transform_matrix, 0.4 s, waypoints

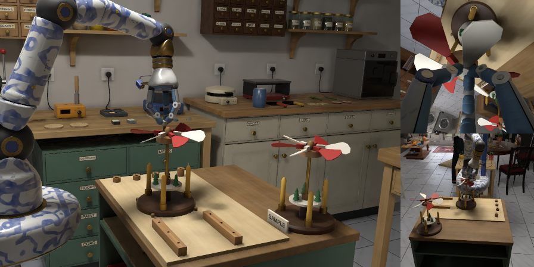R 482 38 264, -4 -27 -96, 100 1 -4, 4, tips 0 -15 146, 6 4 145, -5 6 143. Base. Camera 0 -1167 519, 43 87 -22, 90 -44 4
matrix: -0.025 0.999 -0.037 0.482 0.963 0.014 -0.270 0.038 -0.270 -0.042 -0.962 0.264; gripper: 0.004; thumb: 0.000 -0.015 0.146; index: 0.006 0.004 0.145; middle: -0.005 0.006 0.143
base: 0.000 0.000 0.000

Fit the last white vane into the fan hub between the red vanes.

matrix: 0.117 0.993 0.003 0.482 0.956 -0.112 -0.270 0.035 -0.268 0.034 -0.963 0.257; gripper: 0.000; thumb: -0.001 0.001 0.138; index: -0.003 -0.010 0.136; middle: 0.005 -0.002 0.136
